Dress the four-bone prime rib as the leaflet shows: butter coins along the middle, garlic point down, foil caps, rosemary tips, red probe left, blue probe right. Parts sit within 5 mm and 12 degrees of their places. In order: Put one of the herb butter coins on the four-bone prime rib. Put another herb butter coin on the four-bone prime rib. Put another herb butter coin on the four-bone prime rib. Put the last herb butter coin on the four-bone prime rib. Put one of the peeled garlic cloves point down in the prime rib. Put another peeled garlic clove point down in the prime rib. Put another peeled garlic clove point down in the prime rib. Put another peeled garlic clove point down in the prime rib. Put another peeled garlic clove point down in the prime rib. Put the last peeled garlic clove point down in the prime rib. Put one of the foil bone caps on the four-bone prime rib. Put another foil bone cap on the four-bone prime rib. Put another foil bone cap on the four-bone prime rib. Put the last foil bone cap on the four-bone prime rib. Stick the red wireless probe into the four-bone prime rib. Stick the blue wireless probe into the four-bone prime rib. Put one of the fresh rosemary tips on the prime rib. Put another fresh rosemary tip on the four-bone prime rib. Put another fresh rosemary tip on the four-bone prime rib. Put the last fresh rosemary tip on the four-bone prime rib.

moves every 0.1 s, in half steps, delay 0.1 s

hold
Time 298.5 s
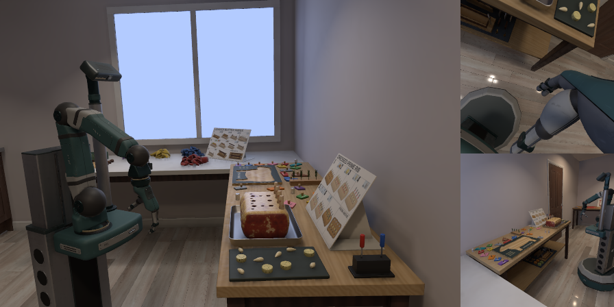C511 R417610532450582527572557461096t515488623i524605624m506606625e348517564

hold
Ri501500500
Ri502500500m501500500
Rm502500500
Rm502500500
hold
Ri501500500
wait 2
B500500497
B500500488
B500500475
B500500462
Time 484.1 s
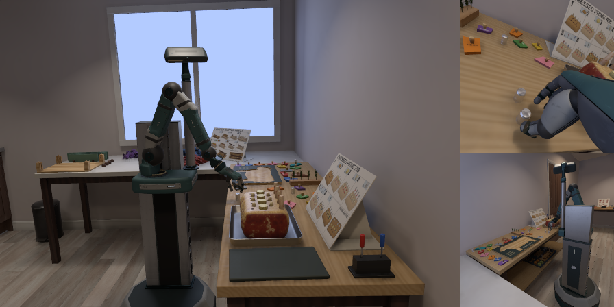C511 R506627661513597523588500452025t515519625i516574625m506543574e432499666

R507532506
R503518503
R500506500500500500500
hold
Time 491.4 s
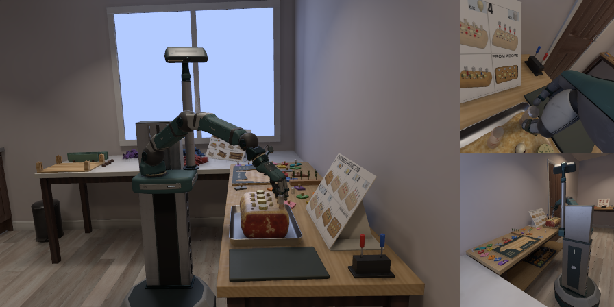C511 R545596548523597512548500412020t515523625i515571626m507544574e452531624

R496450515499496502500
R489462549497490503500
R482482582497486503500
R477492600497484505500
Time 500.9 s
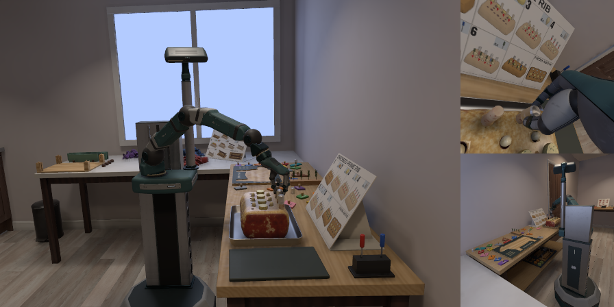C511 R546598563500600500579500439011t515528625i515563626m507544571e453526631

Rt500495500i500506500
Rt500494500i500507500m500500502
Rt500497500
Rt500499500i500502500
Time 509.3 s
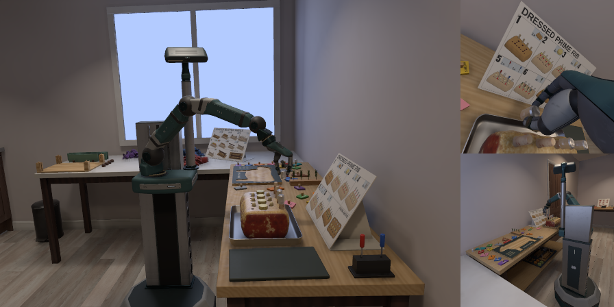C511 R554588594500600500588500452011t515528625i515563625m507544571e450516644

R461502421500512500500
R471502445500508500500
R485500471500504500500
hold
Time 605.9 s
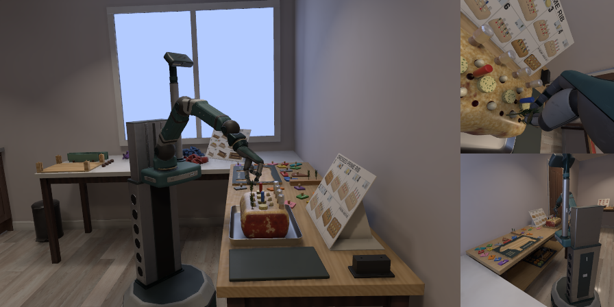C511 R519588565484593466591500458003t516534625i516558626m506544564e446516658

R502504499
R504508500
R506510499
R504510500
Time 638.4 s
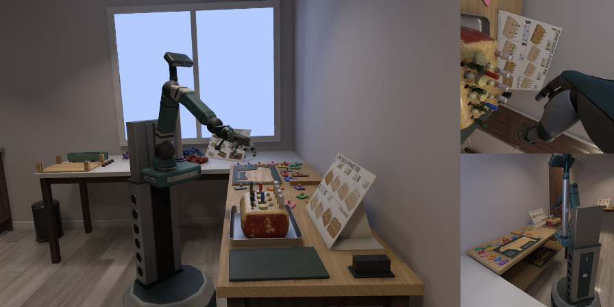C511 R514562590507547412600500508039t515509625i515584626m507543574e424495688

R489482488
R495494496500502500500
hold
hold
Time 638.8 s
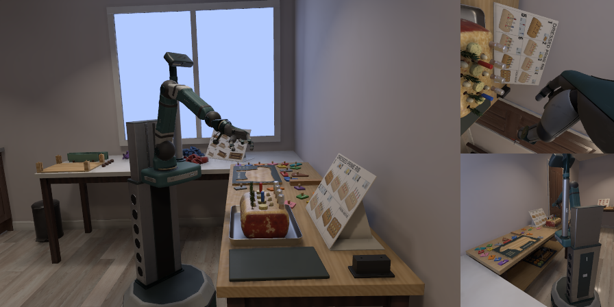C511 R512558588506547412600500506039t515509625i515584626m507543574e424495688

hold
hold
hold
hold
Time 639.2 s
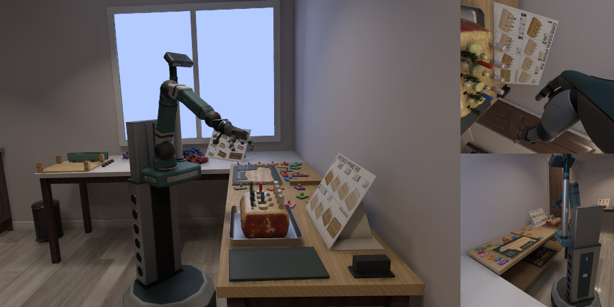C511 R512558588506547412600500506039t515509625i515584626m507543574e424495688

hold
hold
hold
hold
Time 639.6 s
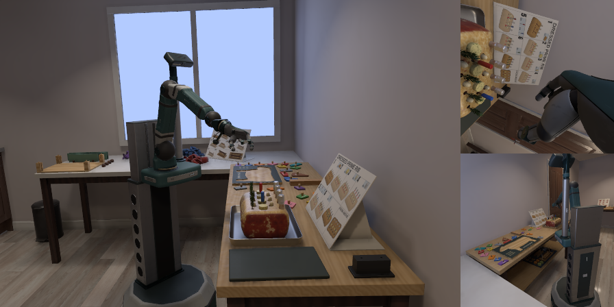C511 R512558588506547412600500506039t515509625i515584626m507543574e424495688

done
